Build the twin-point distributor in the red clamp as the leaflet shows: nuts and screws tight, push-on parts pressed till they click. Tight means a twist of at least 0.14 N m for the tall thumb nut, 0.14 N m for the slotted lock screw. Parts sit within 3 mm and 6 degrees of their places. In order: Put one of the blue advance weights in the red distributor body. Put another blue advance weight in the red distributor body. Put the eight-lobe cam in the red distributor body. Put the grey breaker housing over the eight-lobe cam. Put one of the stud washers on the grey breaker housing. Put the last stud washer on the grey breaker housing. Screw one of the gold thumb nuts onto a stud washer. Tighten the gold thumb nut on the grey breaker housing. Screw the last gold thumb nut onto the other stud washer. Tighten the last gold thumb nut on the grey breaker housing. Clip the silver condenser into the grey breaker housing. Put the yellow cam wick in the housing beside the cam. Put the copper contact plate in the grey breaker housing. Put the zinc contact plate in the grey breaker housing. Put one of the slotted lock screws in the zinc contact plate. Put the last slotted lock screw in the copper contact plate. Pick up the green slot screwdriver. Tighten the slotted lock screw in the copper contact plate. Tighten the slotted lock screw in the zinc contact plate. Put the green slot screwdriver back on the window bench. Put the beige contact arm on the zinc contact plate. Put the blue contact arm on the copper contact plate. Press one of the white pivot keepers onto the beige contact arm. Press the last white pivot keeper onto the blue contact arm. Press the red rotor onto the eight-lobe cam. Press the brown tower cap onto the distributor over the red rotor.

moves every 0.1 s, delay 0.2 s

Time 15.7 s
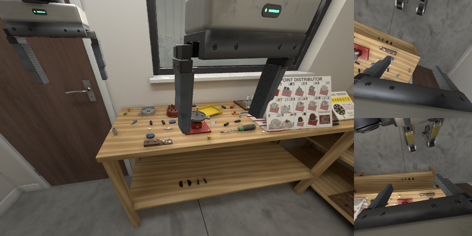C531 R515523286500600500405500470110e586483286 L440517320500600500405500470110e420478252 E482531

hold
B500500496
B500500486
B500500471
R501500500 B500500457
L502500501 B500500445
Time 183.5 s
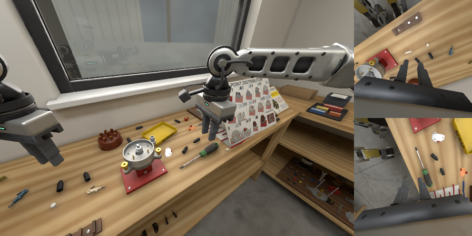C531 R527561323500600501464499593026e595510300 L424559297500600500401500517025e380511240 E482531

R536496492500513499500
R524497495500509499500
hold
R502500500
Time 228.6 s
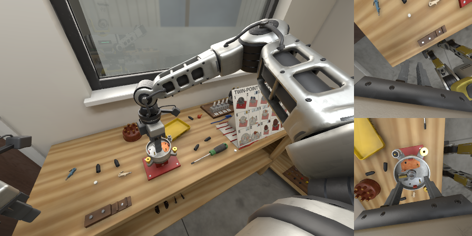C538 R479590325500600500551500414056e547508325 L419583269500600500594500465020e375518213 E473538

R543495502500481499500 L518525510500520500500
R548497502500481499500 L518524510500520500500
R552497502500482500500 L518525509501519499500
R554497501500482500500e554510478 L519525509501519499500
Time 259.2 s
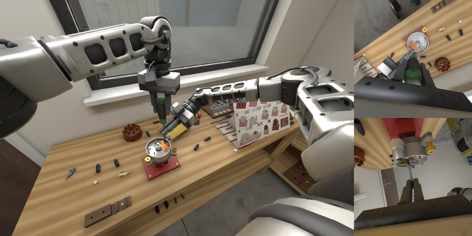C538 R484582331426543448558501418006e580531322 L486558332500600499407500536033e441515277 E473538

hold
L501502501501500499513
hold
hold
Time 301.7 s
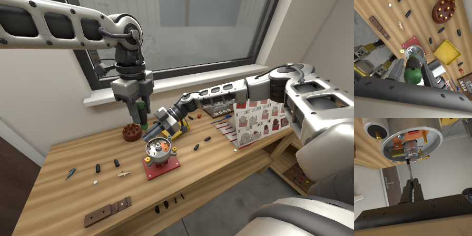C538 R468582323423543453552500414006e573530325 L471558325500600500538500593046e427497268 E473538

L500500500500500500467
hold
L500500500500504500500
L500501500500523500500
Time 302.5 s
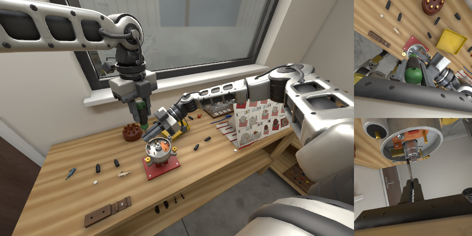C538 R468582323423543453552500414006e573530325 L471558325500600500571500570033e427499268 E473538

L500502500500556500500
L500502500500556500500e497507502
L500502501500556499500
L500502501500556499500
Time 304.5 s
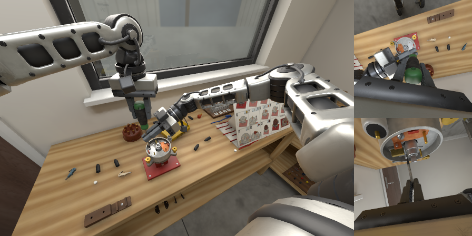C538 R468582323423543453552500414006e573530325 L471558325500600501401500515033e422514273 E473538

L500503499500514499500
hold
hold
L501503500499500500513
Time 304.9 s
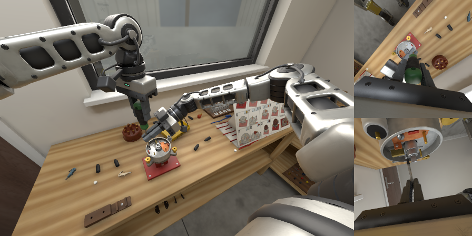C538 R468582323423543453552500414006e573530325 L471558325500600501415500552033e422515273 E473538

hold
hold
hold
L500499499500496500500
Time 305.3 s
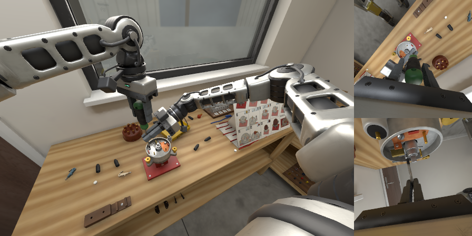C538 R468582323423543453552500414006e573530325 L471559325500600500415500553046e422515273 E473538

L500500500500478500500
L500500500500458500500
L500500500500448500500
L500499500500447500500
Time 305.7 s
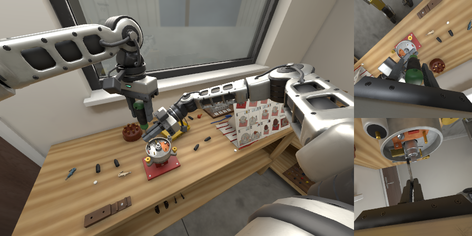C538 R468582323423543453552500414006e573530325 L471559325500600500406500533046e422515273 E473538

L500499500500447500500
L500499500500446500500
L500500500500446500500e500491497
L500500500500446500500
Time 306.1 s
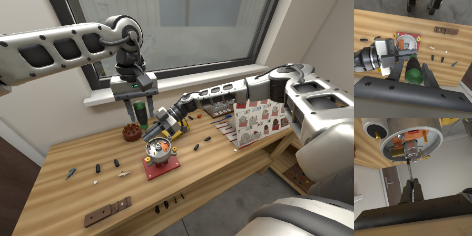C538 R468582323423543453552500414006e573530325 L471558325500600500409500458046e422514273 E473538

L500500500500446500500
L500500500500447500500
L500500500500447500500
L500499500500446499500
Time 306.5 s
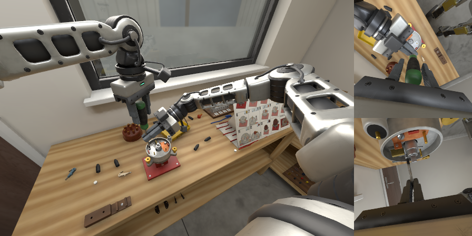C538 R468582323423543453552500414006e573530325 L471558325500600500466500406046e423511272 E473538

L500500500500446499500
L500500500500446500500
L500500500500446500500
L500499500500447500500
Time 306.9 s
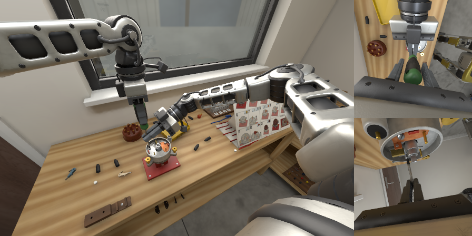C538 R468582323423543453552500414006e573530325 L471558325501600500543500410046e423508271 E473538

L500499500500447500500
L501500500499446500500e504490497
L500500500500446500500
L500500500500446500500
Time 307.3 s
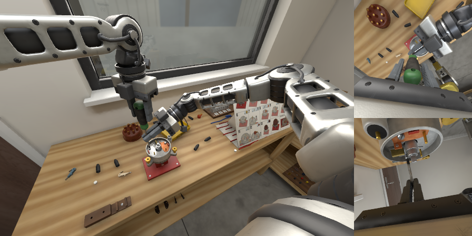C538 R468582323423543453552500414006e573530325 L471558325500600500594500466046e424506270 E473538

L500500500500446500500
L500500500500447500500
L500499500500447500500
L500499499499450500500
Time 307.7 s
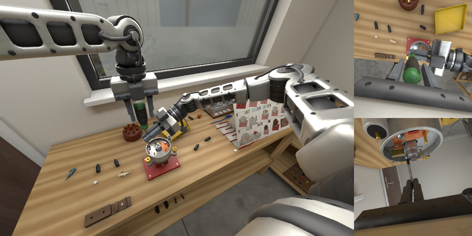C538 R468582323423543453552500414006e573530325 L471558325500600500590500543046e425502269 E473538

L500499500500468500500
L500500500500488500500
hold
L500500500500500500460
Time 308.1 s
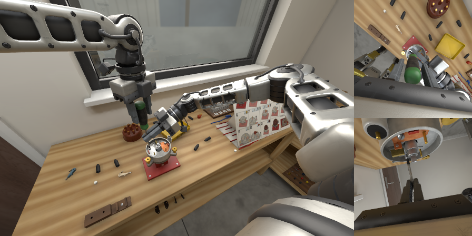C538 R468582323423543453552500414006e572530325 L471558325500600500553500585046e427499268 E473538

L500500500500500500460
L500500500500500500460
hold
L500500500500504500500
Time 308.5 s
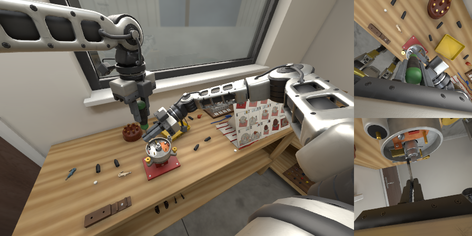C538 R468582323423543453552500414006e573530325 L471558325500600500552500585029e427499268 E473538

L500501500500522500500
L500502500500542500500
L500502500500552500500
L500502500500554500500e496507501
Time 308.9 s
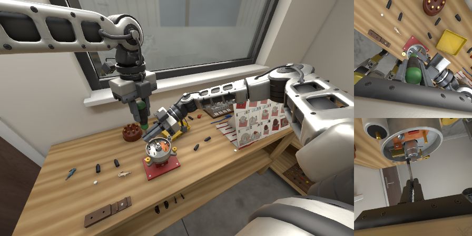C538 R468582323423543453552500414006e573530325 L471558325500600500569500573029e426499268 E473538

L500502500500554499500
L500502500500554499500
L500502500500554500500
L500502500500554500500
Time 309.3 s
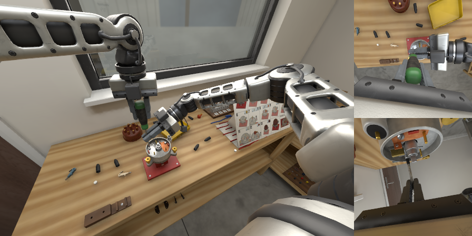C538 R468582323423543453552500414006e573530325 L471558325500600500600500504029e425502269 E473538

L500502500500554499500
L500502500500555499500
L500502500500555499500
L501503500500554499500
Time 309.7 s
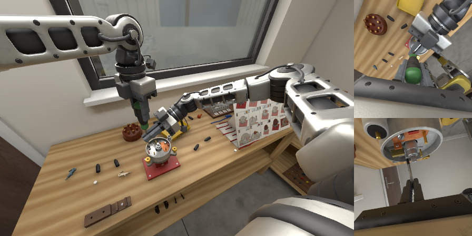C538 R468582323423543453552500414006e573530325 L471558325500600500573500432029e424506271 E473538

L501503500500554500500
L501503500500555500500
L500503500500555499500
L500503500500554499500
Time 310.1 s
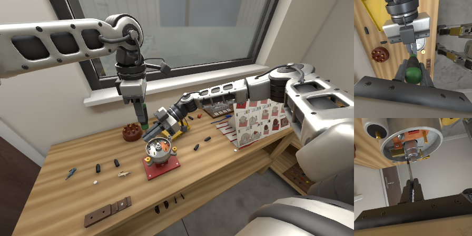C538 R468582323423543453552500414006e573530325 L471558325499600500504500400029e423509272 E473538

L501503500500554499500e499504501
L501503500500554500500
L501503500500555500500
L501503500500555499500
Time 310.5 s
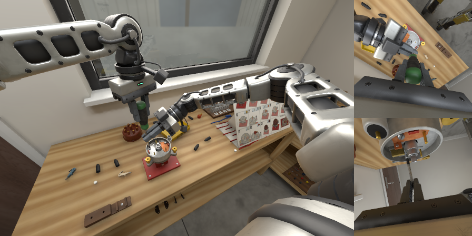C538 R468582323423543453552500414006e573530325 L471558325500600500432500426029e423511272 E473538

L500503500500554499500
L501503499500554500500
L501503499500555500500
L501503500500551500500
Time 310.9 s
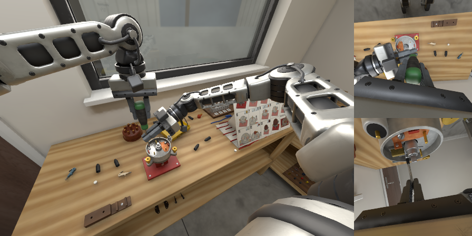C538 R468582323423543453552500414006e573530325 L471558325500600500400500496029e422513273 E473538

L500503500499533500500
hold
hold
hold
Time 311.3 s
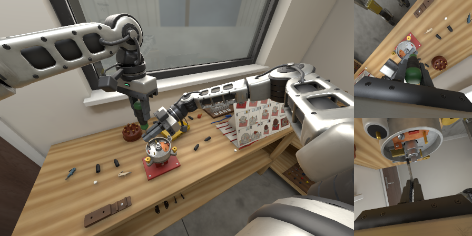C538 R468582323423543453552500414006e573530325 L471558325500600500414500551029e423515273 E473538

L500503499500500499517
hold
hold
hold
L500500500500488500500
